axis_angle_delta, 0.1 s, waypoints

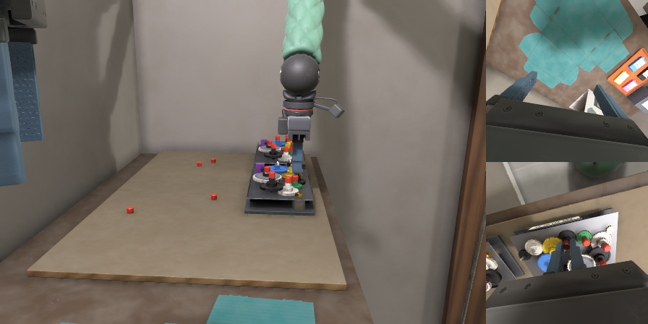R 253 -546 887, 0 0 -100, 42 91 0, 13. L 739 -12 1094, 0 0 -100, 0 100 0, 110. Base. Camera 693 297 1153, -33 -91 -26, -94 34 0

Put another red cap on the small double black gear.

right position: 0.0 0.0 -0.2; rotation: -0.55 -0.56 -0.62 0.6; gripper: 2.3
left position: 0.0 0.0 0.0
base: 0.0 0.0 0.0
